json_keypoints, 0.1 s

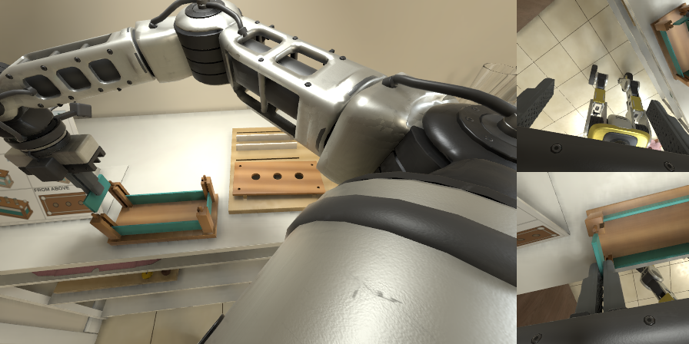R 515 -30 998, 0 0 -100, -70 -71 0, 4. L 365 171 1254, 0 0 -100, 0 -100 0, 110. Base. Head -49 48. Camera 91 -60 1333, 44 -51 -74, -76 -65 0
{"right": {"points": [514.6, -29.5, 1117.7, 523.1, -21.2, 997.7, 506.5, -38.1, 997.7]}, "left": {"points": [365.4, 171.3, 1373.9, 365.5, 106.2, 1254.0, 365.3, 236.2, 1253.9]}, "base": [0.0, 0.0, 0.000], "head": [-0.858, 0.840]}

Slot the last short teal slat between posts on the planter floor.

{"right": {"points": [514.6, -29.5, 1112.7, 521.8, -22.6, 992.7, 507.8, -36.8, 992.7]}}
